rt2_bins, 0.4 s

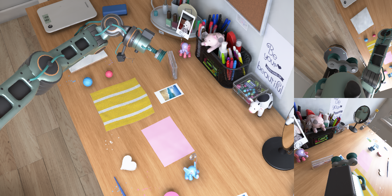R 688 -501 875, -11 -92 -38, -81 -14 56, 40. L 556 -31 1124, 0 0 -100, 0 -100 0, 40. Camera -65 -769 1707, 55 25 -79, 33 -94 -7

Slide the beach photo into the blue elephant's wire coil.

0 121 121 123 160 95 89 0 128 128 128 128 128 128 0
